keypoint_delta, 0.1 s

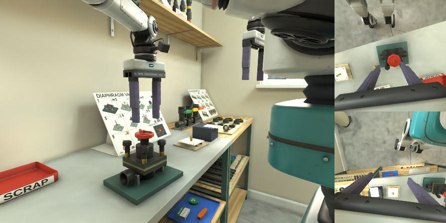R 345 -37 744, 0 100 0, -73 0 -68, 128. L -64 91 556, 0 100 2, -64 1 -76, 73. Base. Camera 1113, 0 13 99, 100 0 0

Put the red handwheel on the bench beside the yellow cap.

R500500500 L495513484501500499501500499 B500500500
